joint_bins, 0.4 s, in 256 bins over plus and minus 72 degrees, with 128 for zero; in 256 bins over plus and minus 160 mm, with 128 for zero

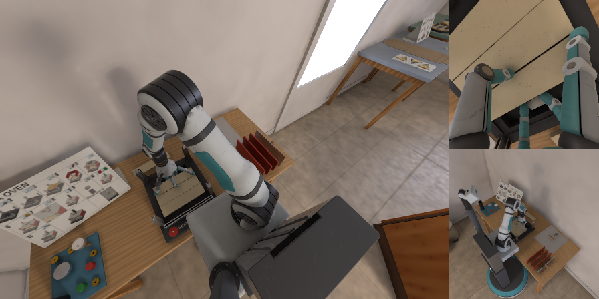R joints -27 35 115 8 41 18, 427 215 67, -21 0 -98, 98 3 -21, 66, tips 0 -42 146, 104 -35 137, 23 33 146, -23 33 146, -104 -34 136. Torso joints 710. Base. Camera 2 150 844, 47 -30 -83, -53 -85 0

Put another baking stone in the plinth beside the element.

128 123 129 127 132 129 112 128 127 128 129 128 127 128 128 128 128 128 128 125 128 125 128 128 128 128
